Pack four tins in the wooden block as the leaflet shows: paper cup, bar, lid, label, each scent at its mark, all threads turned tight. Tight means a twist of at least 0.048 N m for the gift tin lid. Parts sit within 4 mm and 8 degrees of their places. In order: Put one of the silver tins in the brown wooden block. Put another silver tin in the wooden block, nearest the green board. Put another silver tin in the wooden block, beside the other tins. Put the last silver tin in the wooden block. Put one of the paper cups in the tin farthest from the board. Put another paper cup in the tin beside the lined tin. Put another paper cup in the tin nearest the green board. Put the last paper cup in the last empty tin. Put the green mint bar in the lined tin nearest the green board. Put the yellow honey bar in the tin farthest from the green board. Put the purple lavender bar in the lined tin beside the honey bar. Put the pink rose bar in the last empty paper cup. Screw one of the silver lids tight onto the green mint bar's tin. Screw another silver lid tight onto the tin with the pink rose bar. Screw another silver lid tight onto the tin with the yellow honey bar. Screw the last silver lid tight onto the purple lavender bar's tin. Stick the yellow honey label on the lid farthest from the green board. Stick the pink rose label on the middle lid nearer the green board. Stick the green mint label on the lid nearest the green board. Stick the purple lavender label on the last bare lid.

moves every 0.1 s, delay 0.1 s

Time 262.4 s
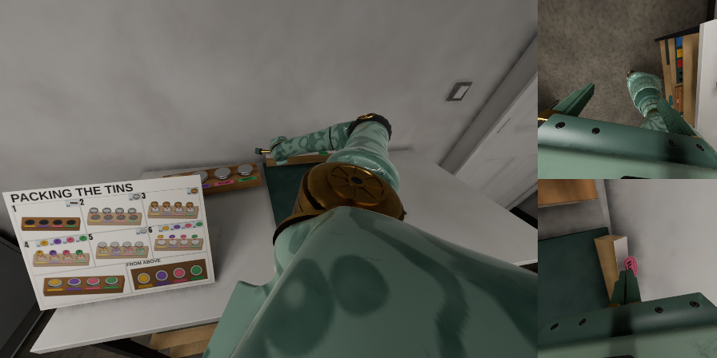C539 R507613438498558581475421556000e559549354 L399558184501600501534499594110e434506121 E430539

R438485472494498504500
R433495470494497505500
R433501469494497505500
R434504469494497505500
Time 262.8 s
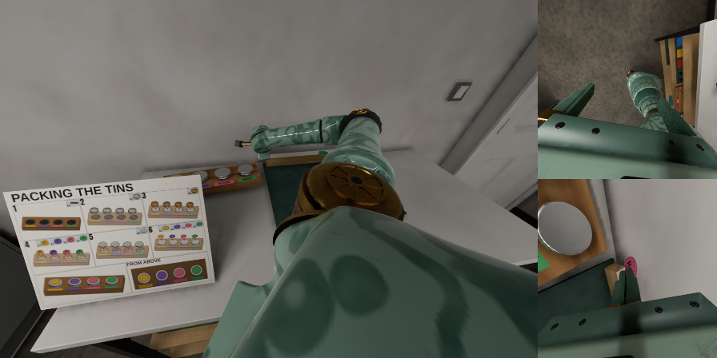C539 R485606428492564576478424561000e552548358 L399558184501600501534499594110e434506121 E430539

R433504469494497505500
R436504470494497505500
R447503475494498504500
R460502480496498503500e468496505
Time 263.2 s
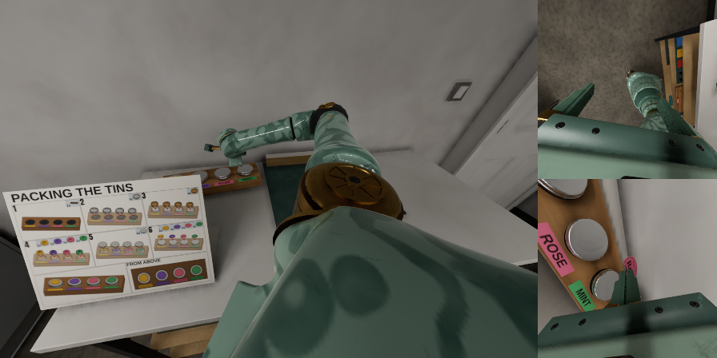C539 R458608416484569570480428567000e533546365 L399558184501600501534499594110e434506121 E430539

R478501489e482496502
Re493497501
R501500500499500500500
hold
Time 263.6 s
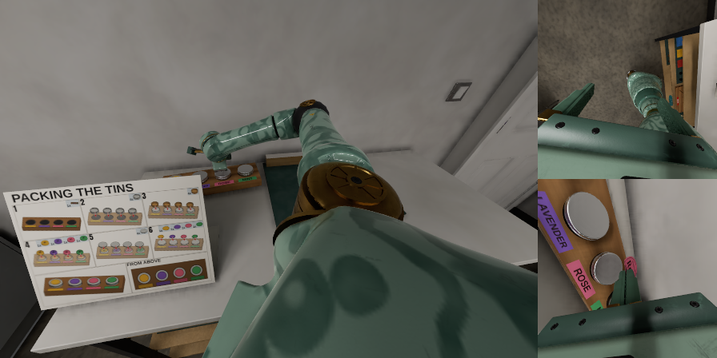C539 R447609410482571568481430569000e524545366 L399558184501600501534499594110e434506121 E430539

R500499500
hold
hold
hold
R501509497502501499500
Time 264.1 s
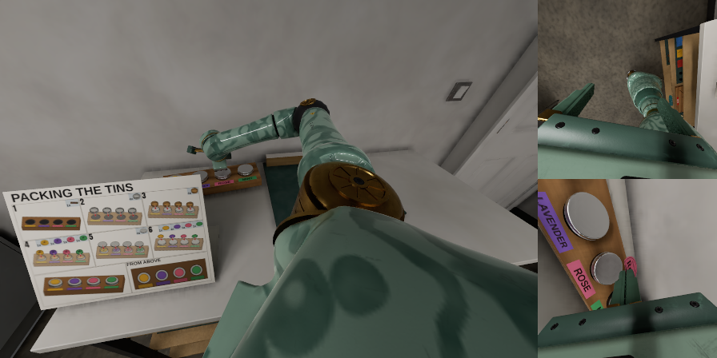C539 R447608410482572567481431569000e524544366 L399557184501600501534499594110e434506121 E430539

R501517494504502498500
R500519494500502498500
R500514497493501497500
R501509499485500496500
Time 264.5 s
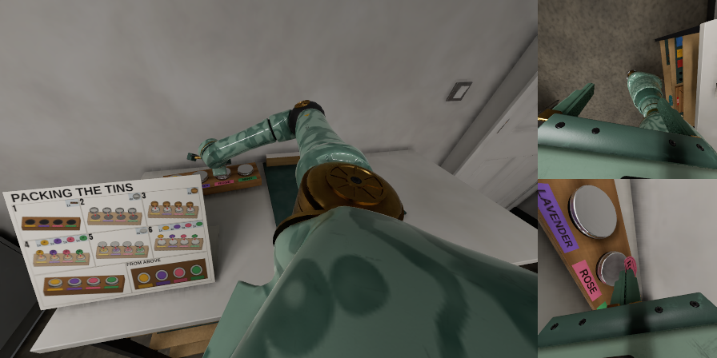C539 R447614409484571569481430568000e521545366 L399558184501600501534499594110e434506121 E430539

R501505499480500495500
R501503499477500494500
R500502499476500494500
R499502499476500494500
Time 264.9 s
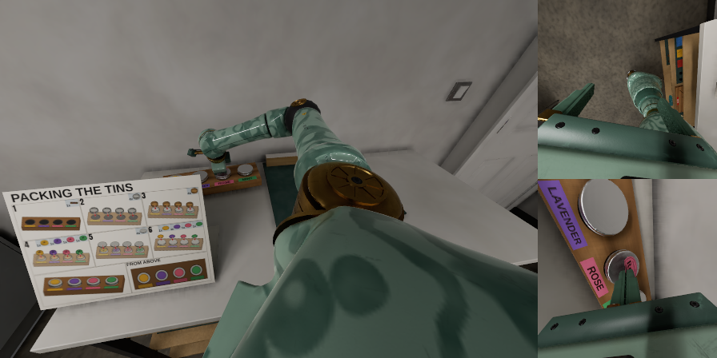C539 R447617408491587549477451584000e518544366 L399557184501600501534499594110e434506121 E430539

R499502499476500494500
R500502499477500494500
R500502499479500495500
R500501499485500496500
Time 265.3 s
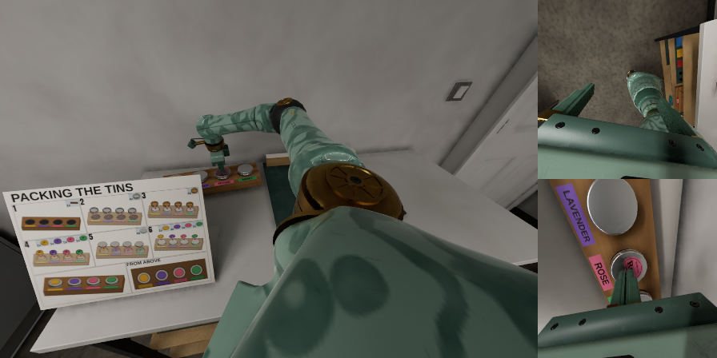C539 R447618409499599517474483595000e508544365 L399557184501600501534499594110e434506121 E430539

R500501499491500498500
R501502499496500499500
R501503500
R500504500
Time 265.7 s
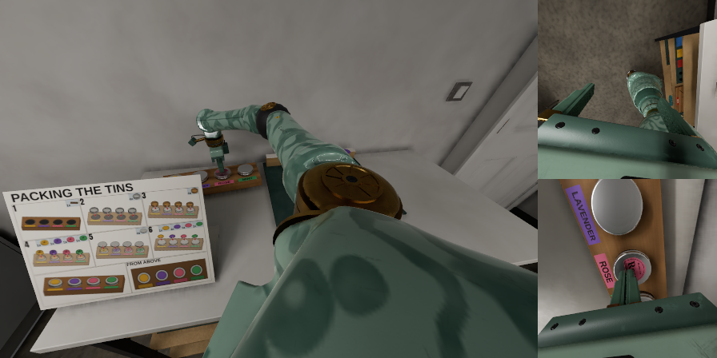C539 R447619408503600501474500596000e500546364 L399557184501600501534499594110e434506121 E430539

R500504500500500500500
hold
R500501500
hold
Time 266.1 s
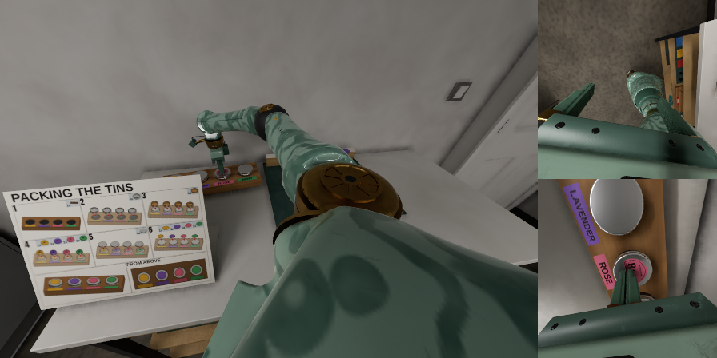C539 R447620408503600501474500596000e500547364 L399557184501600501534499594110e434506121 E430539

hold
R500502500500500500513
R500504500
R500504500499500502500
R499503501499500504528
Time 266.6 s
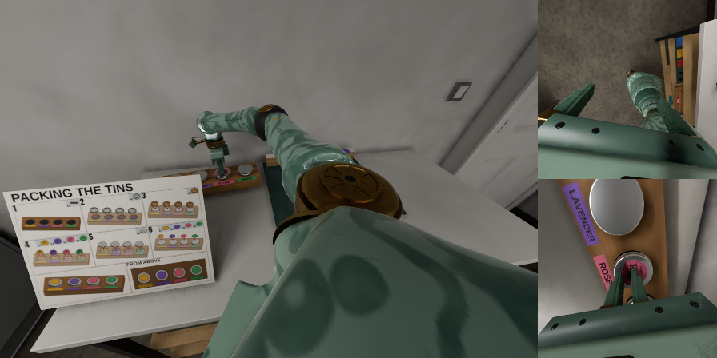C539 R447621408504600501474500596014e499547364 L399557184501600501534499594110e434506121 E430539

hold
hold
hold
R501500500
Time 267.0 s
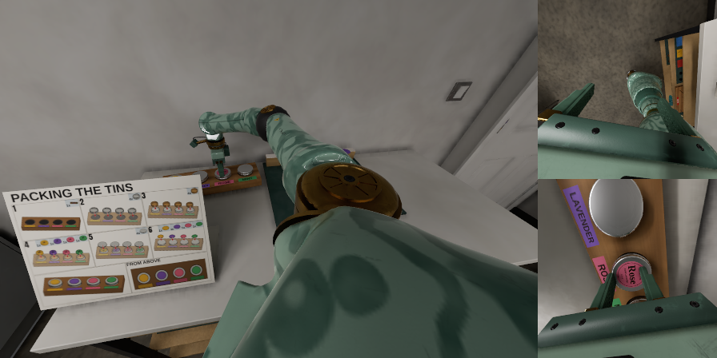C539 R446621408500600500474500596042e500548364 L399557184501600501534499594110e434506121 E430539

R501498500
R501496498500500500471
R503496492
R504498486
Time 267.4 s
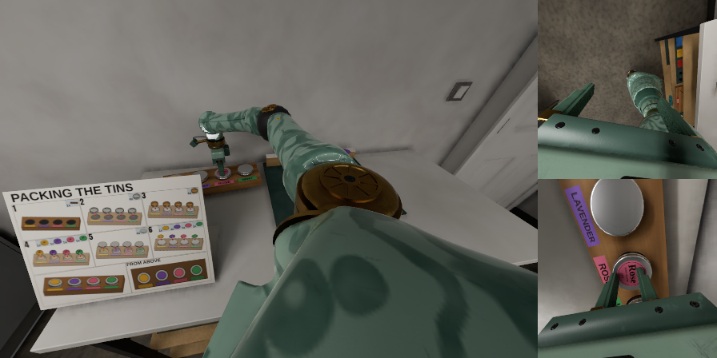C539 R447621408500600500473500596017e501547364 L399557184501600501534499594110e434506121 E430539

R503502489
R501505496
hold
R500501500
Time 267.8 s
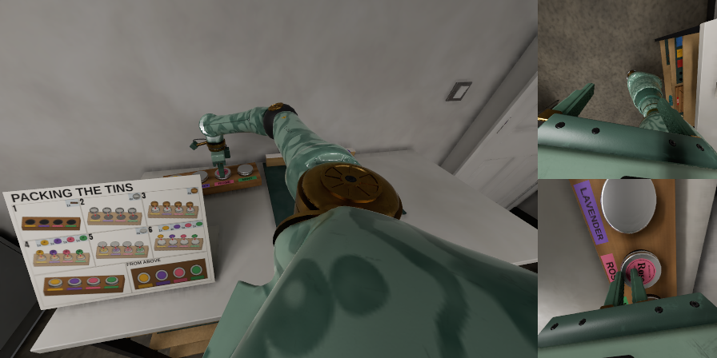C539 R448621405500600500474500596013e505547365 L399557184501600501534499594110e434506121 E430539

R500498500
R499496501
R492496509
R486498516
R488502513
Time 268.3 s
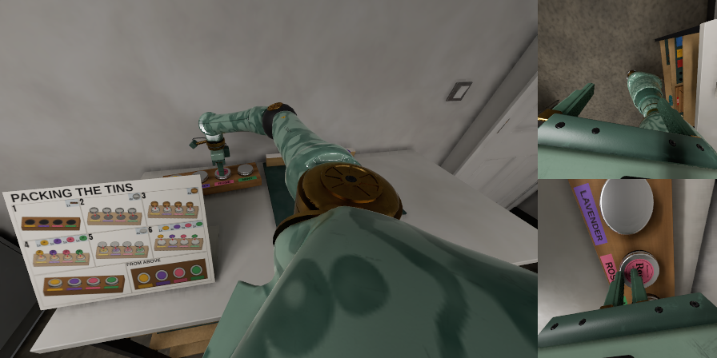C539 R447620406500600500474500596013e503547364 L399557184501600501534499594110e434506121 E430539

R495505505
hold
hold
R501499500e500495500
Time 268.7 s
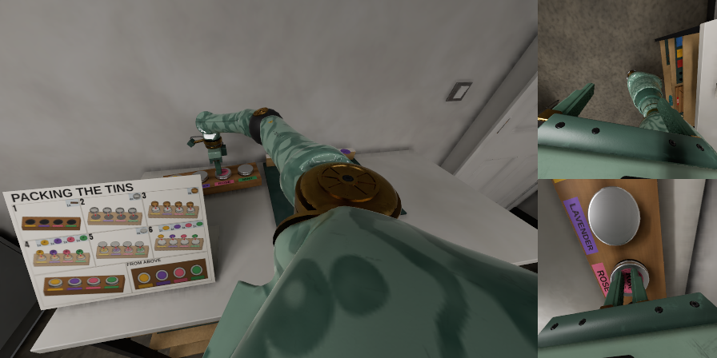C539 R443621409500600500474500596013e496549363 L399557184501600501534499594110e434506121 E430539

R502496501
R511496503
R519498505
R515502504
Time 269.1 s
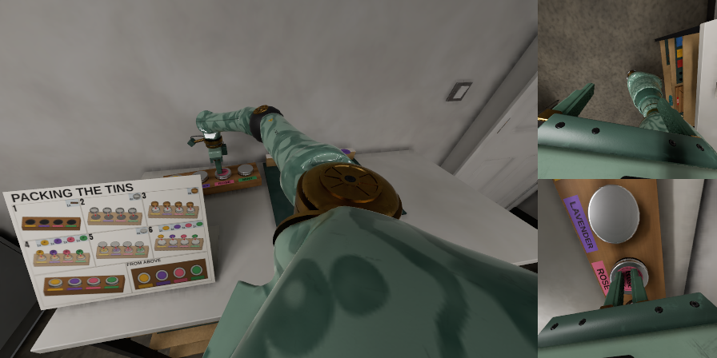C539 R445621410500600500474500596013e498547363 L399558184501600501534499594110e435506121 E430539

R506504502
R501504500
hold
hold
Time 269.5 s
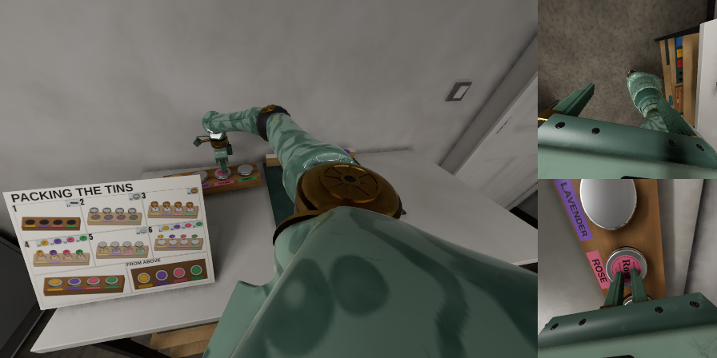C539 R449621411500600500474500596014e501547364 L399558184501600501534499594110e434506121 E430539

hold
R506486501503500501500
R516472504506501501500
R537469510509501502500
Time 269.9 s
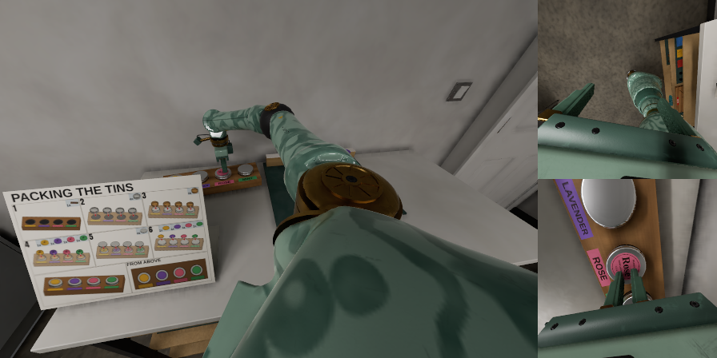C539 R451618411499600503474497596013e503546364 L399558184501600501534499594110e435506121 E430539

R555476513512502502514
R566486515514502502500
R569493516514502502500
R570497517514502502500
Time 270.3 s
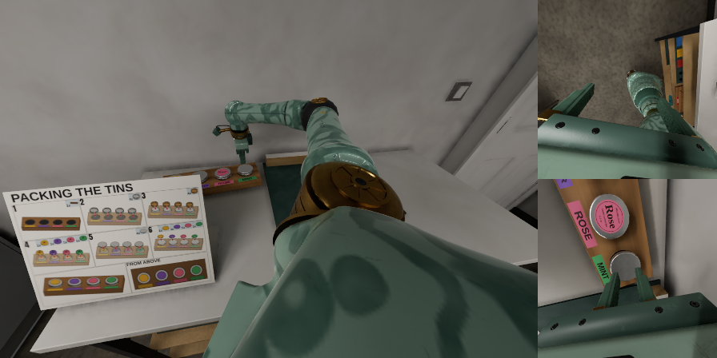C539 R473609417497598521476479595027e529544365 L399558184501600501534499594110e434506121 E430539

R569498516514502502500e562515476
R569499515514501502500e558516472
R569500515514501503500e553518468
R569499516514502503500e548516465
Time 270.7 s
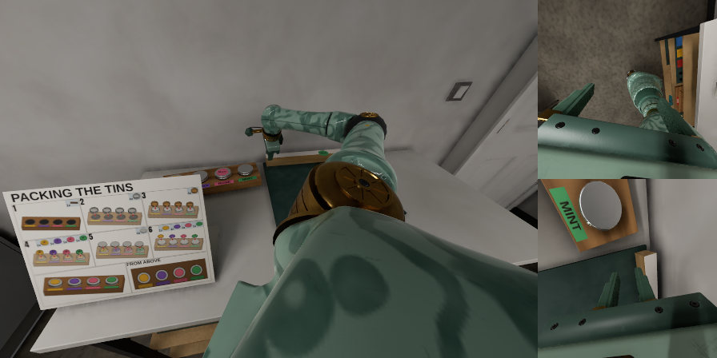C539 R501608423493591540479460589027e556549356 L399557184501600501534499594110e434506121 E430539

R569499516514502503500e542518463
R569498516514502503500e536517463
R569498515515502503500e531519462
R569500515515502503500e525518464
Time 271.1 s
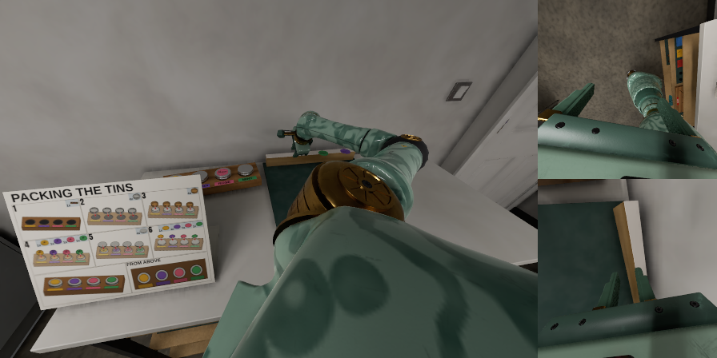C539 R529608430490581557484442580027e574557341 L399558184501600501534499594110e434506121 E430539

R569502514515501503500e519519468
R568507514514501503500e513519472
R564512513514502503500e506523480
R550517511512502503500e501520486
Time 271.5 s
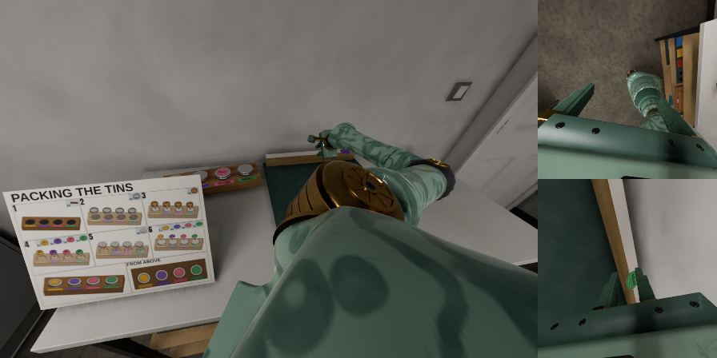C539 R557610436488567573488426566027e582564328 L399558184501600501534499594110e434506121 E430539

R535519508509501502500e497518493
R518513504505501501500
hold
hold
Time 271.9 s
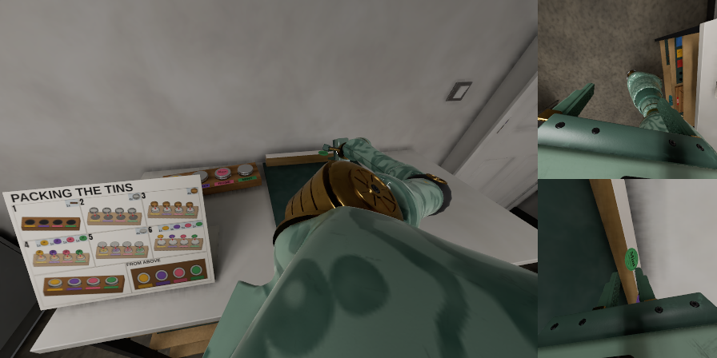C539 R570616439487559580491419558027e582571324 L399557184501600501534499594110e434506121 E430539

hold
hold
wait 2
R497507509
R494514518
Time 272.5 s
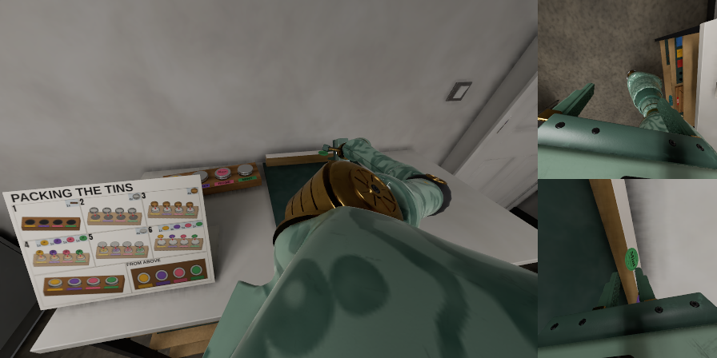C539 R570616439488559580491419558027e582571324 L399557184501600501534499594110e434506121 E430539

R494513522
R496508520
R498503514
R499501509
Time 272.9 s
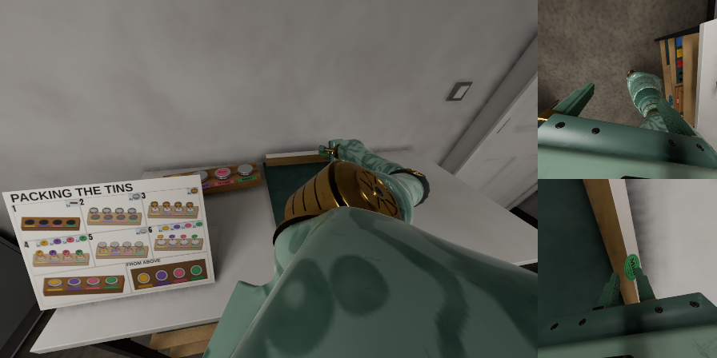C539 R568621446487559580491419558027e576573332 L399557184501600501534499594110e434506120 E430539

R500500504
hold
hold
R500499500501500500473
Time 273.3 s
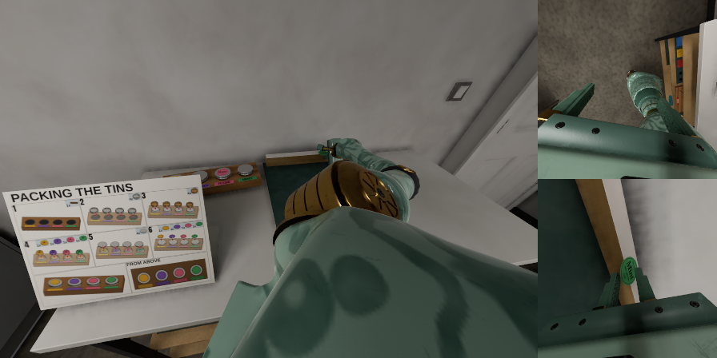C539 R567621449487559580491419558027e574573335 L399557184501600501534499594110e434506121 E430539

hold
hold
hold
R500501501
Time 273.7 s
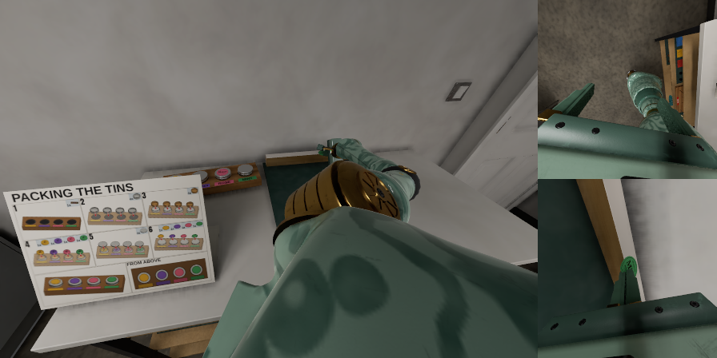C539 R567621449487558580491419558000e574573335 L399558184501600501534499594110e434506121 E430539

hold
hold
R499500501500500496500
R499500501501500491500
R500499501501500488500
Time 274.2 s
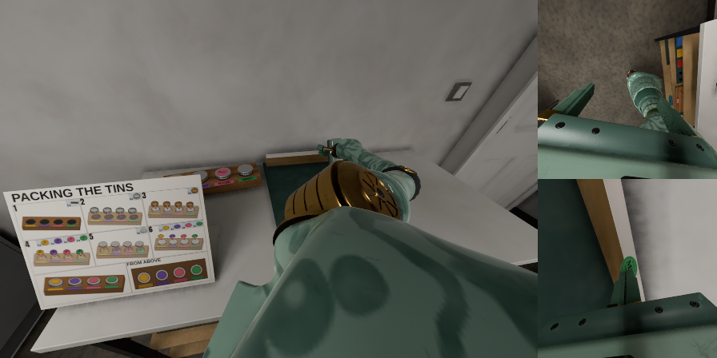C539 R567621449489558580489419558000e574573335 L399558184501600501534499594110e434506121 E430539

R500498501502499488500
R500497501502499490500
R500497500501500494500
hold
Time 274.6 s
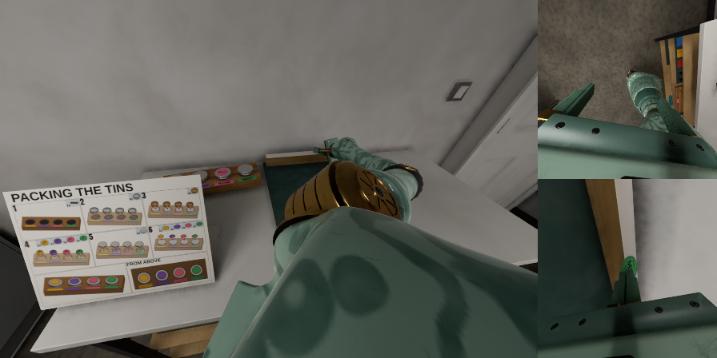C539 R567620449497558582477420556000e575572334 L399557184501600501534499594110e434506121 E430539

R500499500500500499500
hold
hold
R499483499
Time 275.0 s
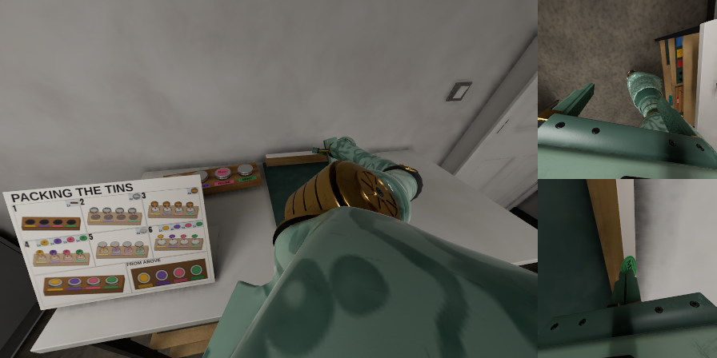C539 R567620449499558582475421556000e575572334 L399557184501600501534499594110e434506121 E430539

R495466498499499501500e508489496
R481456493498499502500
R464457488497499502500
R448467484496498502500
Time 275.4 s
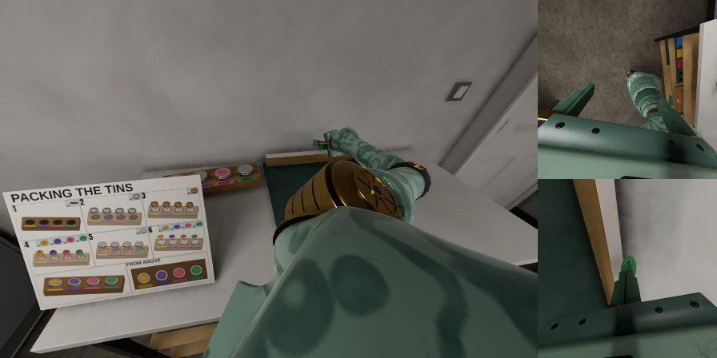C539 R564609448497559581476421556000e577569333 L399558184501600501534499594110e434506121 E430539

R439480481496498503500e498498504
R434491479496498503500e494502507
R433497479496498503500e491501511
R433500479496498503500e487499516
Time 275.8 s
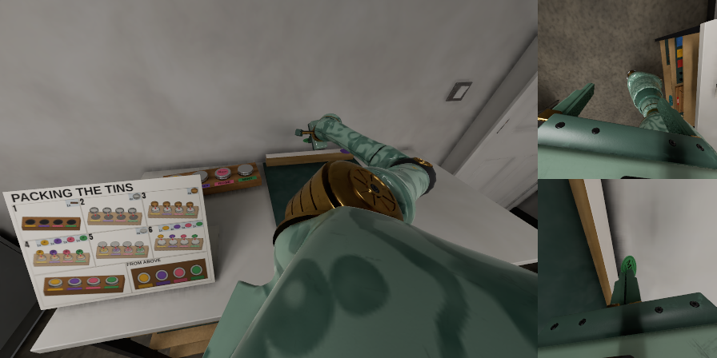C539 R541599440494563578477423560000e578567334 L399558184501600501534499594110e434506121 E430539

R433501478496498503500e484498519
R432500478496498503500e481496522
R432501478495498503500e478492525
R433502478495498503500e475487527
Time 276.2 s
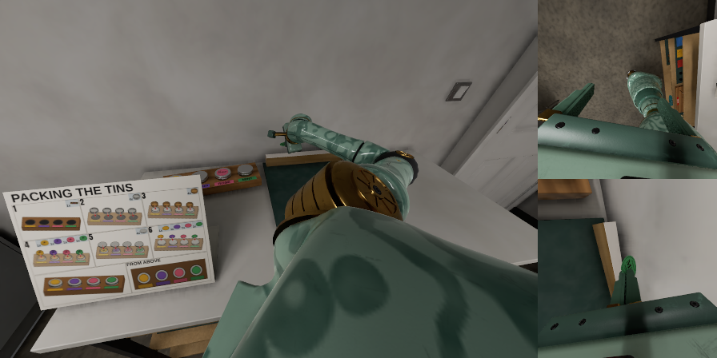C539 R513599431489566574478426563000e571566341 L399558184501600501534499594110e434506121 E430539

R434505478496498503500e471484528
R436509479496498503500e467478529
R439513481496498503500e464468529
R452518484497499503500e466468524
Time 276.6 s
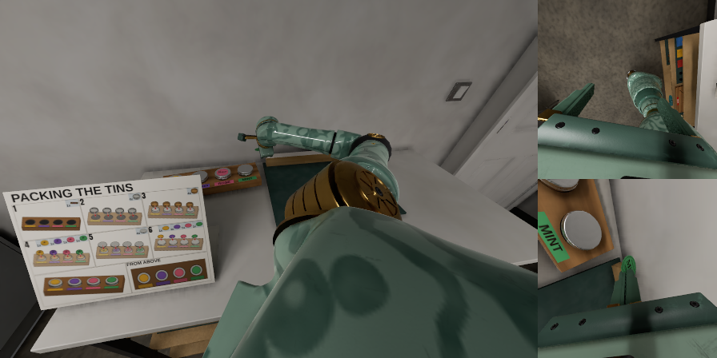C539 R486601422485570570480428567000e559559353 L399558184501600501534499594110e434506121 E430539

R466520488498499503500e472478516
R482514493498499502500
hold
hold
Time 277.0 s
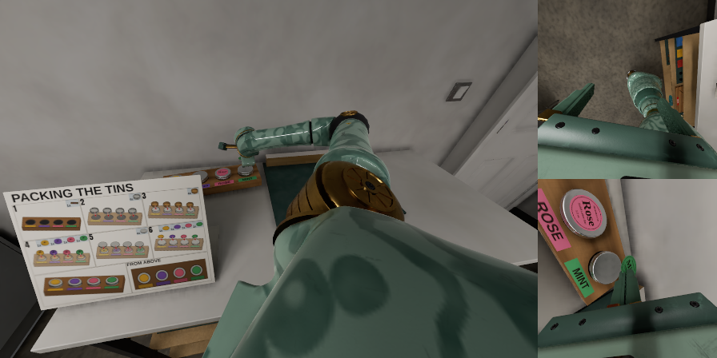C539 R471608417482571568481430569000e548550360 L399558184501600501534499594110e434506121 E430539

hold
R500500500
hold
hold
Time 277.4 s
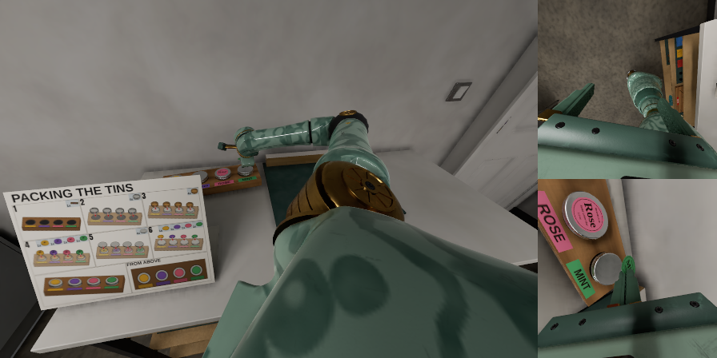C539 R471609417482572567481430569000e547550360 L399558184501600501534499594110e434506121 E430539

hold
R502508497503501499500
R503517495504503497500
R502519495499502497500
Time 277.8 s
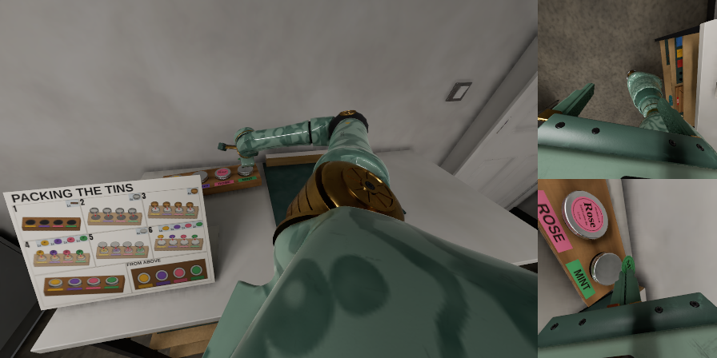C539 R471610417482571568481430569000e547549360 L399558184501600501534499594110e434506121 E430539

R501515497492501497500
R501509498485500496500
R501505499481500494500
R500502499478500494500
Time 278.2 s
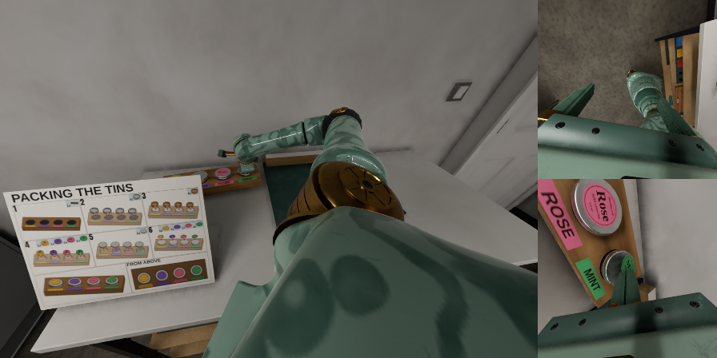C539 R472616415488578562479437575000e543548362 L399558184501600501534499594110e434506121 E430539

R499502499476500494500
R500502499475500494500
R500502499476500494500
R499502499477500494500
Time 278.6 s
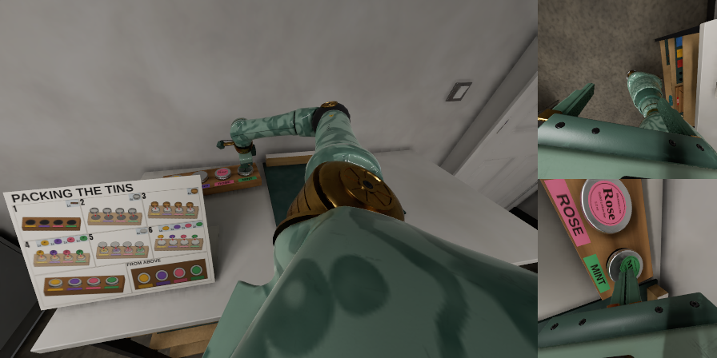C539 R472618415496594533475467591000e535545364 L399558184501600501534499594110e434506121 E430539

R499501499479500495500
R499501499484500496500
R499501499491500498500
R500502499496500499500
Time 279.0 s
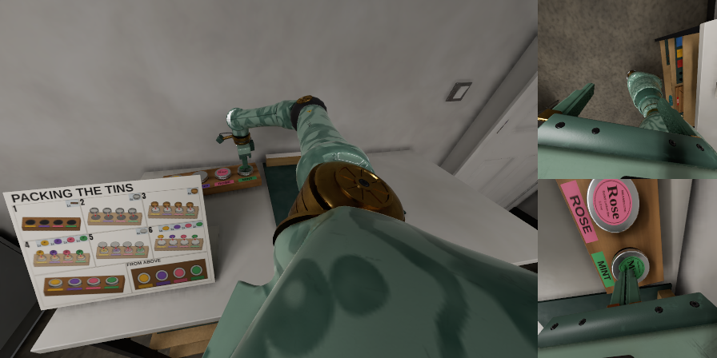C539 R472619415503600505473496596000e521543366 L399558184501600501534499594110e434506121 E430539

R501503500
R500504500
R500504500
hold
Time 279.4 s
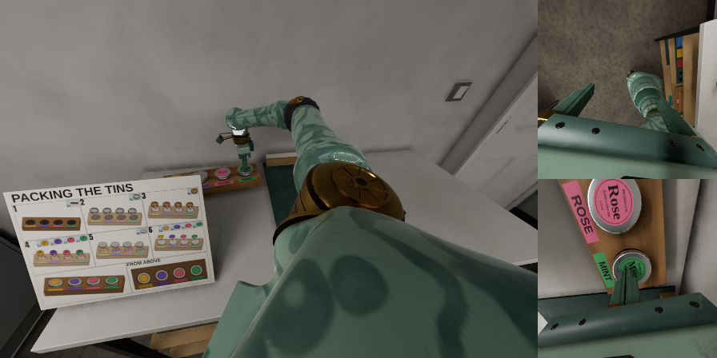C539 R472620415504600501473500596000e518543366 L399558184501600501534499594110e434506121 E430539

hold
R501503500500500500513
R500504500
R500505500500500502500
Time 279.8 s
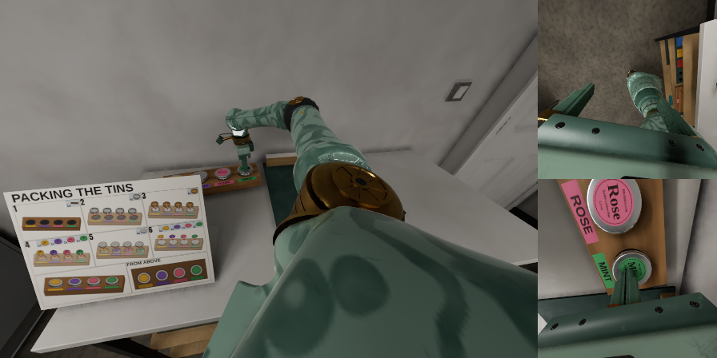C539 R471620415504600501473500596004e518543366 L399558184501600501534499594110e434506121 E430539

R500503500499500505528
R500503501
hold
hold
